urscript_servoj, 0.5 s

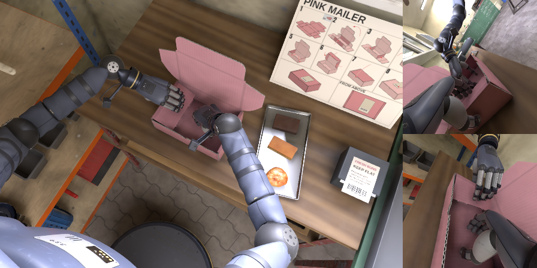R joints 47 20 -64 77 59 -52 -17, 559 -1 17, 0 0 -100, 48 88 0, 42, tips 15 18 124, 21 75 125, 4 74 125, -13 76 122, -27 77 109. L joints 37 32 -39 74 95 -64 -91, 572 131 59, 28 -28 -92, 13 96 -26, 52, tips 15 -13 124, 21 -81 125, 4 -80 126, -13 -81 121, -27 -82 109. Torso joints 767. Base. Camera 219 -228 981, 31 22 -93, 46 -89 -6
servoj([0.8169, 0.3459, -1.1200, 1.3357, 1.0361, -0.9008, -0.2969]) # right
rq_move(144) # right
set_thumb([0.015, 0.018, 0.124]) # right
set_index([0.021, 0.075, 0.125]) # right
set_middle([0.004, 0.074, 0.125]) # right
set_ring([-0.013, 0.076, 0.122]) # right
set_little([-0.027, 0.077, 0.109]) # right
servoj([0.6395, 0.5569, -0.6838, 1.2993, 1.6541, -1.1185, -1.5966]) # left
rq_move(118) # left
set_thumb([0.015, -0.013, 0.124]) # left
set_index([0.021, -0.081, 0.125]) # left
set_middle([0.004, -0.080, 0.126]) # left
set_ring([-0.013, -0.081, 0.121]) # left
set_little([-0.027, -0.082, 0.109]) # left
set_torso([0.767])
set_base([0.000, 0.000, 0.0000])

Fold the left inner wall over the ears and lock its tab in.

servoj([0.8035, 0.3415, -1.1238, 1.3109, 1.0416, -0.8806, -0.3187]) # right
rq_move(184) # right
set_thumb([0.015, 0.021, 0.124]) # right
set_index([0.021, 0.073, 0.125]) # right
set_ring([-0.012, 0.075, 0.122]) # right
servoj([0.7669, 0.4795, -0.8112, 1.1374, 1.5062, -1.1986, -1.5061]) # left
rq_move(141) # left
set_thumb([0.015, -0.022, 0.125]) # left
set_index([0.021, -0.082, 0.125]) # left
set_middle([0.004, -0.077, 0.125]) # left
set_ring([-0.013, -0.072, 0.121]) # left
set_little([-0.027, -0.074, 0.109]) # left
